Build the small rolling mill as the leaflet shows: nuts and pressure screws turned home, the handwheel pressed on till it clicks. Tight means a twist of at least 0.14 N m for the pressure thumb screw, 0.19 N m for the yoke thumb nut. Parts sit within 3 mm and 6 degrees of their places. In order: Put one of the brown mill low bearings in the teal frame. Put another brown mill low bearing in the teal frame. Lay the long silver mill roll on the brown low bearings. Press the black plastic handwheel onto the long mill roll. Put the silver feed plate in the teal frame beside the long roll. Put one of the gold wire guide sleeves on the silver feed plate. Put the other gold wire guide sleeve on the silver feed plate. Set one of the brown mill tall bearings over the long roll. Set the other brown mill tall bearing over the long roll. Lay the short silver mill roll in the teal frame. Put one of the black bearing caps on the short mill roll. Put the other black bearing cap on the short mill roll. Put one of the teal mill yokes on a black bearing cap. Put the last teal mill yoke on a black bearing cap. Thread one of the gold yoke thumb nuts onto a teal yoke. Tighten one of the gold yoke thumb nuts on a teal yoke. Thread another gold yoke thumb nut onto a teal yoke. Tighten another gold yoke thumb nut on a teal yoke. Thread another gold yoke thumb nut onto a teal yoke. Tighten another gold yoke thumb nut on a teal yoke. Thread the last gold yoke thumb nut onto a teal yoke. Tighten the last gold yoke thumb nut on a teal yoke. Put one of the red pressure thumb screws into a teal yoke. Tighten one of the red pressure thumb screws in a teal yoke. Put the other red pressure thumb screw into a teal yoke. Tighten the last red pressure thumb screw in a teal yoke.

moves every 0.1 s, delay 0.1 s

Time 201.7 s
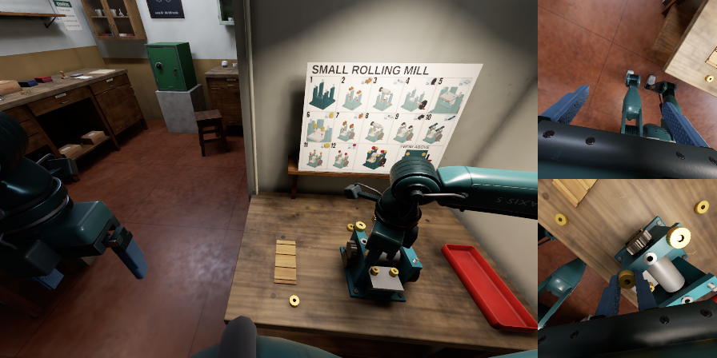C539 R555607312500600500564500577022e622540280 L436576286500600500599500513110e373512246

R499500502500558500500
R499500502500558500500
R499500502500559500500
R499500502500558500500e499498501
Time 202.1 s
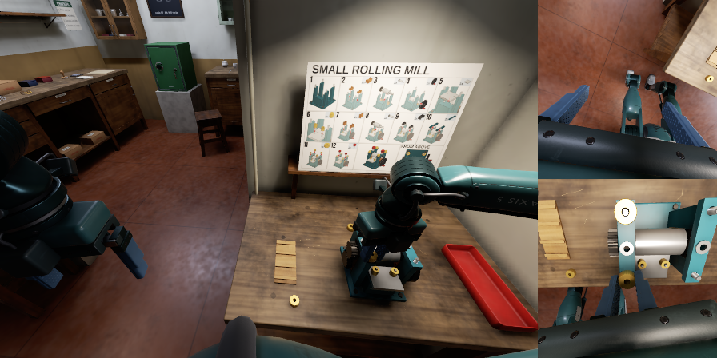C539 R555607312500600499600500503022e622539280 L436576286500600500599500513110e373512246

R500500502500558500500
R500500502500558500500
R500500502500558499500
R500500502500559499500e499499502
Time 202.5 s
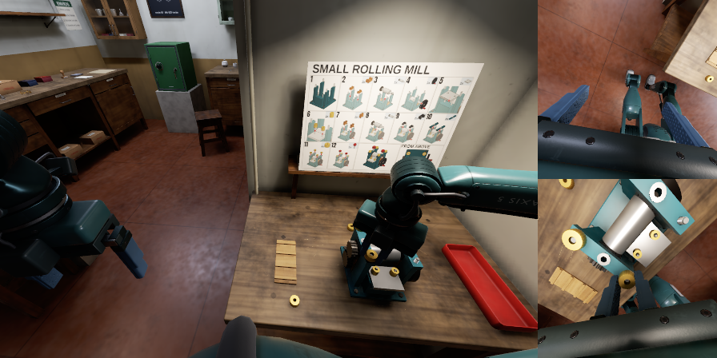C539 R555606312499600500569500428022e622539279 L436576286500600500599499513110e373512246

R500500502500559500500
R501500502500557500500
R501500501500540500500
R501500501500518500500
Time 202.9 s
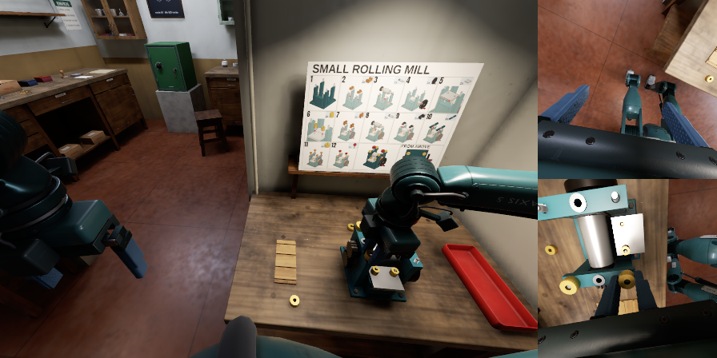C539 R555607312499600500495500400022e622540280 L436576286501600500599499513110e373512246

hold
hold
R501500501500499500510
hold
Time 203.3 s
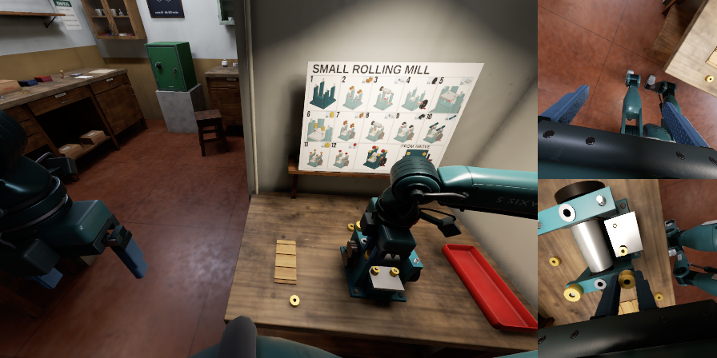C539 R555607312499600500487500401023e622540279 L436576286501600500599499513110e373512246

hold
hold
R500500500500499500500
R500500500500481500500
R500500500500459500500e499496501
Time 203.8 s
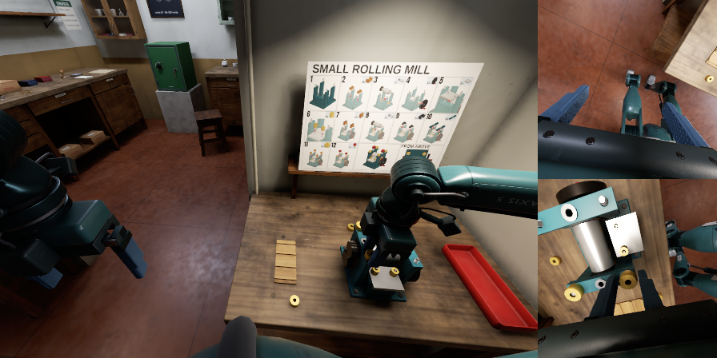C539 R555607312499600500491500400032e622540279 L436576286500600500599499513110e373512246

R500501500500445500500
R500500500500442500500
R500500500500441500500
R500500500500443500500
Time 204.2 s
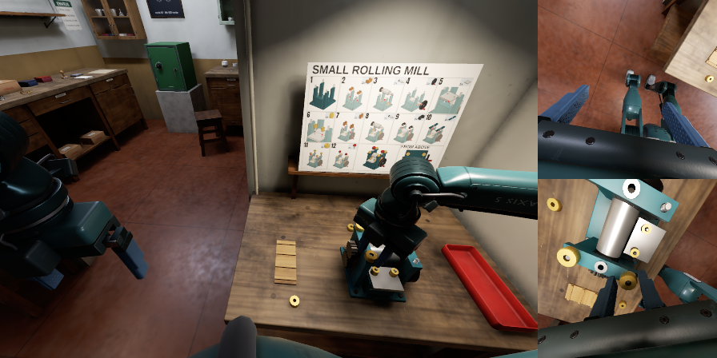C539 R555607312499600499563500423032e622540280 L436576286501600500599499513110e373512246

R500500500500442500500e499497501
R500500500500442500500
R500500500500441500500
R500500500500442500500
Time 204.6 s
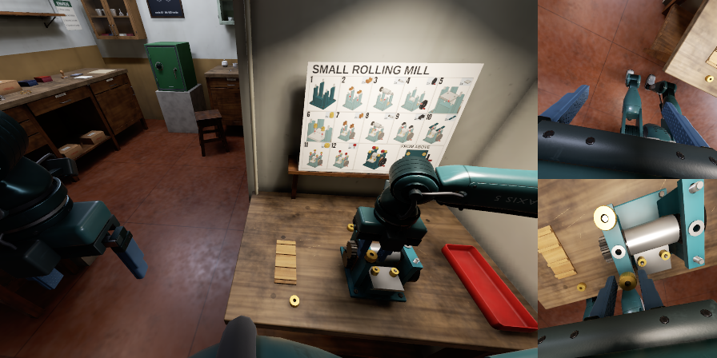C539 R555607312500600499600500496032e622539280 L436576286500600500599499513110e373512246

R500500500500442501500e499498500
R500500500500442501500
R500500500500442501500
R500500500500442500500
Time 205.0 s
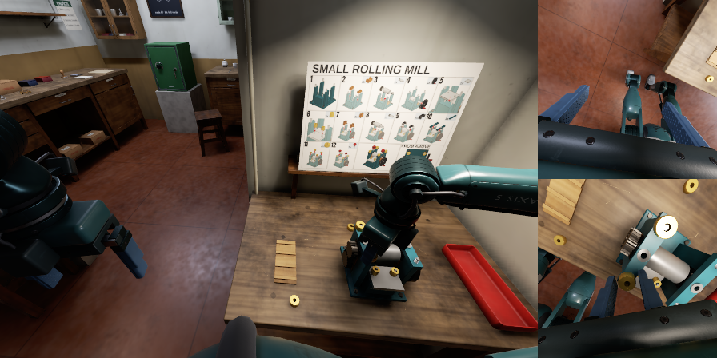C539 R555607312500600499569501572032e622539280 L436576286500600500599499513110e373512246

R500500500500442500500e501498500
R500500500500442500500
R500500500500442501500
R500500500500442501500
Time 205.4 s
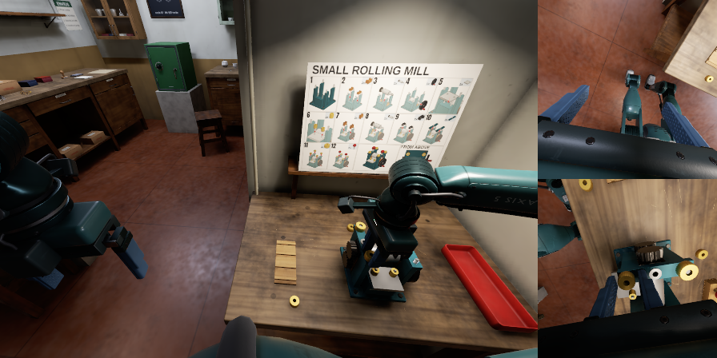C539 R555607312500600499492501600032e622539280 L436576286501600500599499513110e373512246

R500500500500442500500e499498501
R500500500500441500500
R500500500500442500500
R500500500500443500500
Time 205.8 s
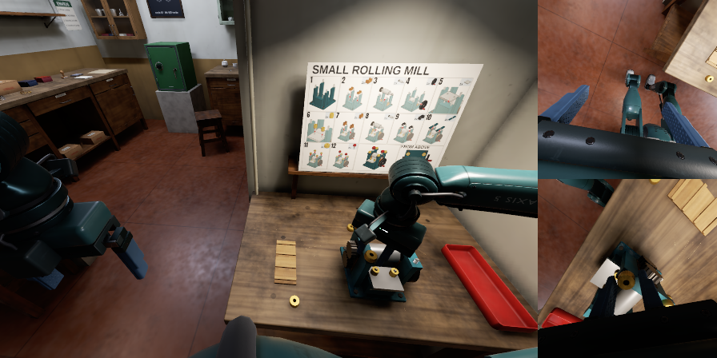C539 R555607312500600499420500560032e622539280 L436576286501600500599499513110e373512246

R500500500500441501500e499498500
R500500500500441501500
R500500500500442500500
R500500500500443500468
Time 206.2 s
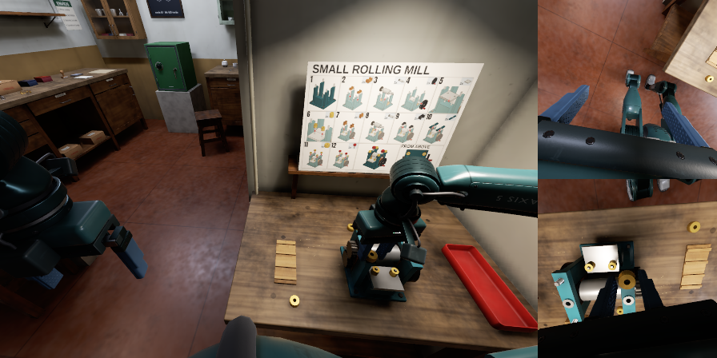C539 R555607312499600499402499480032e622538280 L436576286500600500599499513110e373512246

R500500500500461500500
R500500500500483500500
hold
R501500500500501500500
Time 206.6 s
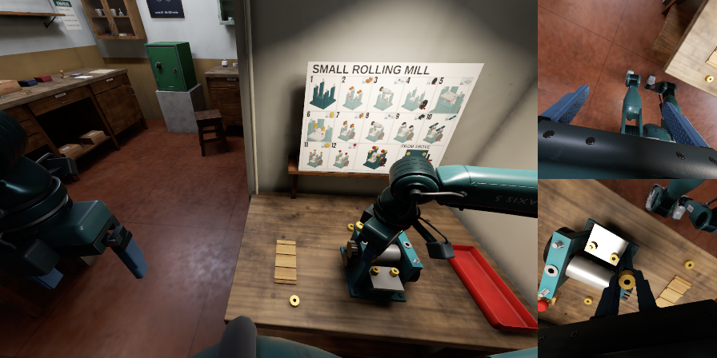C539 R555607312500600499421499439023e622539280 L436576286501600500599499513110e373512246

R501500500500519500500e499496500
R501500500500542500500
R500500500500556500500
R500500500500559499500
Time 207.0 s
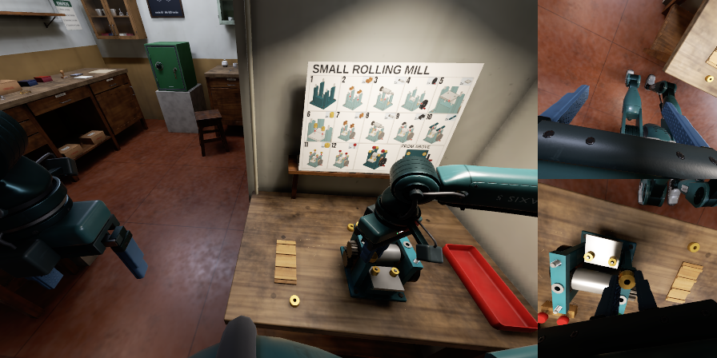C539 R555607312499600499404499473023e622538280 L436576286501600500599499513110e373512246

R500500500500558499500
R500500500500558499500e501498500
R500500500500559500500
R499500500500559500500
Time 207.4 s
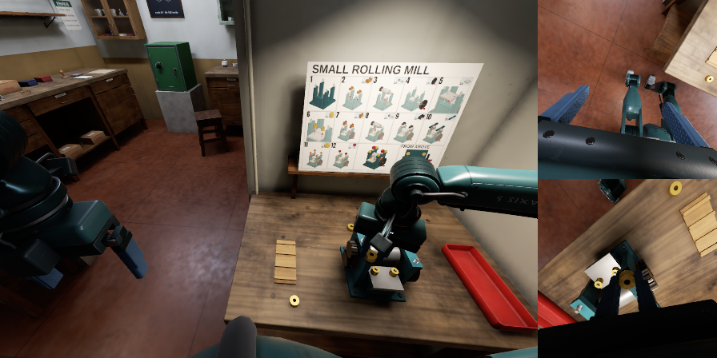C539 R555607312499600500416500555023e622539280 L436576286500600500599499513110e373512246

R499500500500557499500
R499500500500558499500e499499502
R499500501500559500500
R499500501500559500500
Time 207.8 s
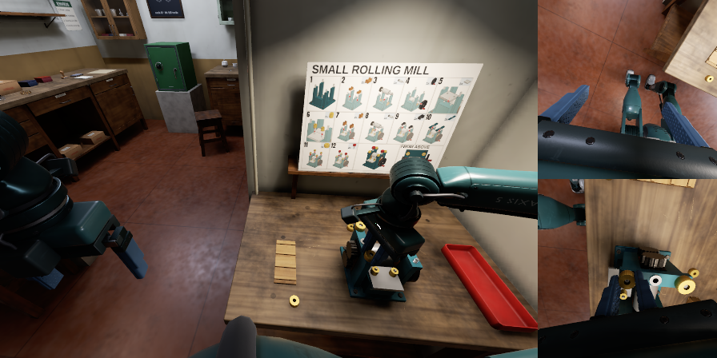C539 R555607312500600500484500599023e622539280 L436576286500600500599500513110e373512246

R499500501500559500500
R499500501500559500500e499498501
R499500502500558500500
R499500502500558500500
